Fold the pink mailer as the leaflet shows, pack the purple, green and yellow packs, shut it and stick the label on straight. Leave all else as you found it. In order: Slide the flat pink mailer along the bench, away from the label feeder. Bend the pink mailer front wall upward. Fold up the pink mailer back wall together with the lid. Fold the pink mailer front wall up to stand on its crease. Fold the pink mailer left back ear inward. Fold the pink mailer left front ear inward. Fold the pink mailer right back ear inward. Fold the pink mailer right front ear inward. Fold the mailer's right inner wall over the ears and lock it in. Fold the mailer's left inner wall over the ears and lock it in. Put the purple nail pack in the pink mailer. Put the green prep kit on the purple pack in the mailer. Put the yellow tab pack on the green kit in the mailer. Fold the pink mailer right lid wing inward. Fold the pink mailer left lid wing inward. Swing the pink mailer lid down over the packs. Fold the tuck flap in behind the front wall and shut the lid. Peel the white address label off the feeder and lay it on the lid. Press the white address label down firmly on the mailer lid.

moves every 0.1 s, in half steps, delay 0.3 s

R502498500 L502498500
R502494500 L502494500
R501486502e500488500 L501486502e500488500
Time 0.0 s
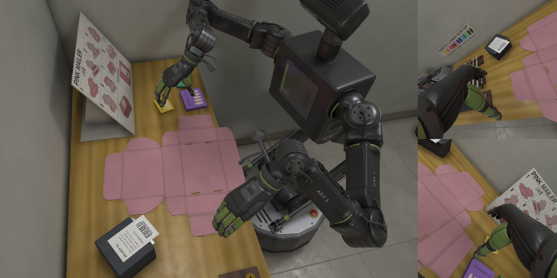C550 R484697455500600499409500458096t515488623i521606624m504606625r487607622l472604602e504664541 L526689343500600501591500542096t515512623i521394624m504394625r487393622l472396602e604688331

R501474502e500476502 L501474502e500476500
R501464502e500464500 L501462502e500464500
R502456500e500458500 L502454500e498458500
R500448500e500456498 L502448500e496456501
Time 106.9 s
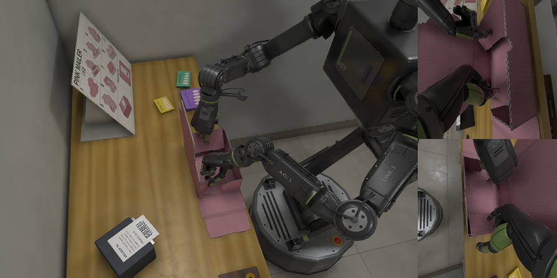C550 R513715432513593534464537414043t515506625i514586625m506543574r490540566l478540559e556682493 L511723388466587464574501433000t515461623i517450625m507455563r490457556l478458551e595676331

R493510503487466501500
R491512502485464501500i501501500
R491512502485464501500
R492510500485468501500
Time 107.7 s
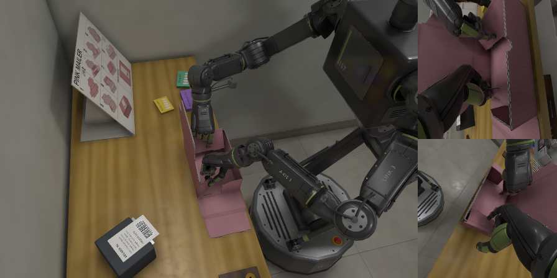C550 R509719432496598519512519403044t515506625i515588625m506543574r490540566l478540559e556681497 L511723388466587464574501433000t515461623i517450625m507455563r490457556l478458551e595676331

Rt500503500i500499500 L502504499
R501500502 L500500498
R501502502t500503500 L500496500
R501504502500498500500t500503500 L500496500
R502504500 L502498500
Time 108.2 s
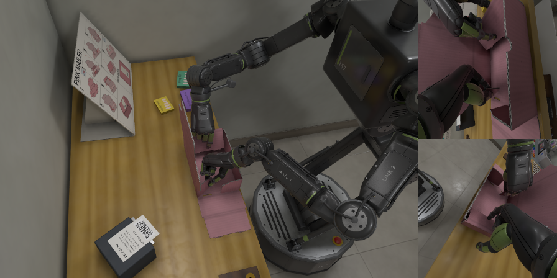C550 R509719432496598519514519403043t515507625i515588625m506543574r490540566l478540559e556681497 L511722388466587464574501433000t515461623i517450625m507455563r490457556l478458551e595676331

R502502500502498500500t500503500
R502502500502498500500t500503500
R502502500502498500500
R502504500500498500500t500503500
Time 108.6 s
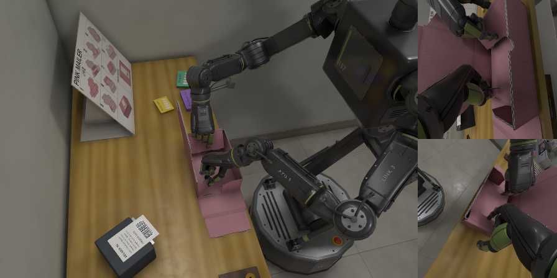C550 R509720432496598519514519403040t515511625i515587625m506543574r490540566l478540559e556681497 L511722388467587463574500433000t515461623i517450625m507455563r490457556l478458551e594676331

R502504500500498500500
R502502500502498500500t500502500
R502502500502498500500t500503500
R501502502500498500500
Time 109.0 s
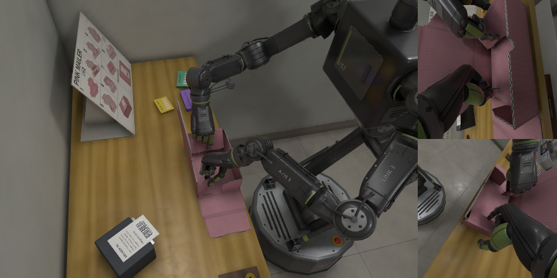C550 R509721432496598519516520403037t515514625i515587625m506543574r490540566l478540559e556681497 L511722388467587463574500433000t515461623i517450625m507455563r490457556l478458551e594676331

R501504502500498500500
R501504502502498500500t500503500
R502502500
R502502500502498500500t500503500
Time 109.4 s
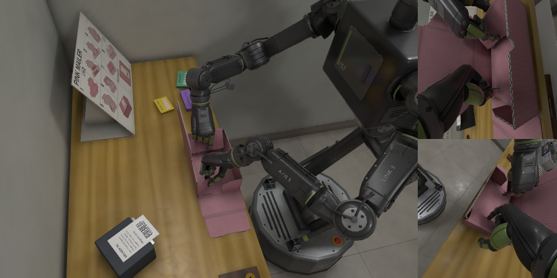C550 R509722432496598519518520404034t515517625i515588625m506543574r490540566l478540559e556681496 L511722388467587463574500433000t515461623i517450625m507455563r490457556l478458551e594676331

R502504500500496500500t500503500
Rt500503500
R501504502501498502500t500503500
R501504502t500503500
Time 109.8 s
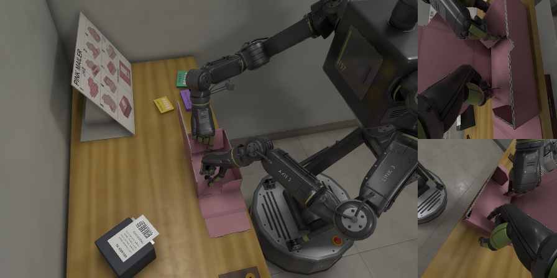C550 R509722432495598520519521404031t515519625i515587625m506543574r490540566l478540559e556681496 L511722388467587463574500433000t515461623i517450625m507455563r490457556l478458551e594676331

Rt500504500
R501502502
Rt500504499
Rt500504499
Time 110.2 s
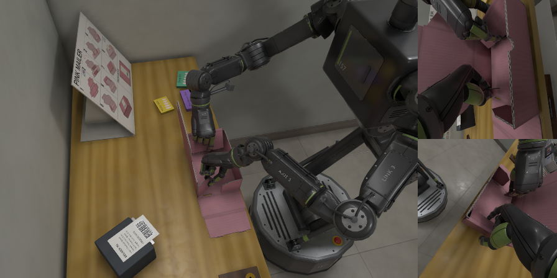C550 R509723432494598520520521404028t515523625i515587625m506544573r490540566l478540559e556681496 L511722388467587463574500433000t515461623i517450625m507455563r490457556l478458551e594676331

Rt500503500
hold
Rt500501500
Rt500503500
hold
Rt500499500i500495500
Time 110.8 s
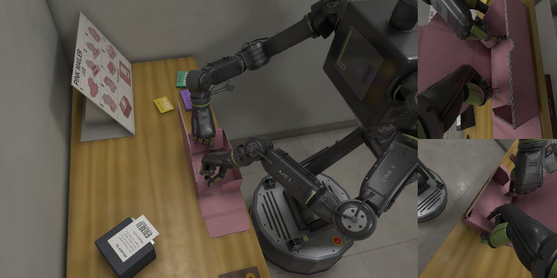C550 R509723432494598520520521404021t515529624i515587625m506544573r490540566l478540559e556681496 L511722388467587463574500433000t515461623i517450625m507455563r490457556l478458551e594676331

Rt500483500i500491500
Rt500482500i500490500
Rt500487500i500490500
hold
Ri501493500
Rt500502500
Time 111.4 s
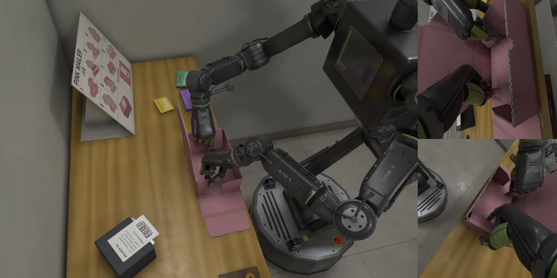C550 R509723432494598520520521404030t515518625i515583625m506543574r490540566l478540559e556681496 L511722388467587464574500433000t515461623i517450625m507455563r490457556l478458551e594676331

Rt500506500i501499500
Ri500501500
Rt500505500 Lt507471485i507533479
Rt500504500
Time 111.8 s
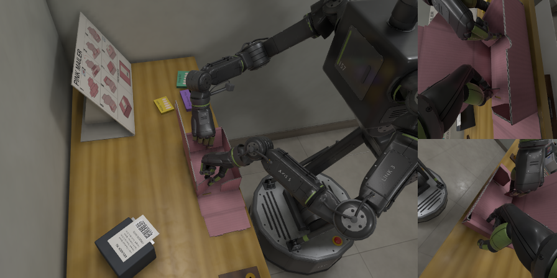C550 R509723432494598520520521404032t515514625i515579625m506543574r490540566l478540559e556681496 L511722388467587464574500433000t515461623i517450625m507455563r490457556l478458551e594676331

Rt500504500
Rt500504500i501500500
Rt500504500
Rt500504500
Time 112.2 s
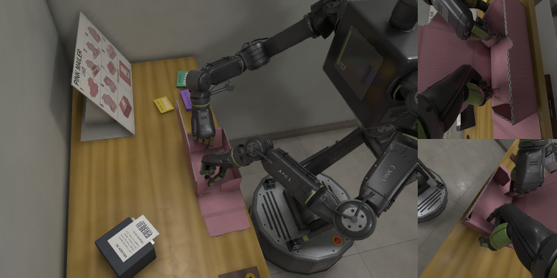C550 R509723432494598520520521404027t515520625i515581625m506543574r490540566l478540559e556681496 L511722388467587463574500433000t515461623i517450625m507455563r490457556l478458551e594676331

Rt500504500
Rt500504500
Rt500504500
Rt500504500
